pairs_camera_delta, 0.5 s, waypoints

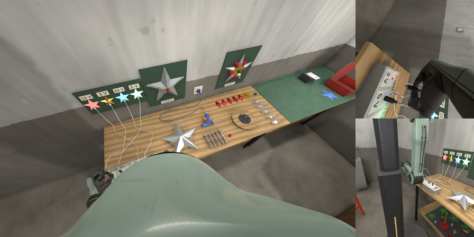R -427 329 732, 24 -40 89, -96 -24 15, 0, tips 22 41 129, 25 66 131, 8 54 76, -13 52 68. Base. Camera 916, 0 -56 -83

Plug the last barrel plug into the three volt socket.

position x=-11 y=+18 z=+32 rotation rx=+11.1 ry=+3.7 rz=+1.8 thumb thumb_x=+2 thumb_y=+8 thumb_z=-3 index index_x=+2 index_y=-8 index_z=-5 middle middle_x=+0 middle_y=+0 middle_z=+0 ring ring_x=+0 ring_y=-1 ring_z=+0 | base forward=+0 left=+0 turn_left=+0.0
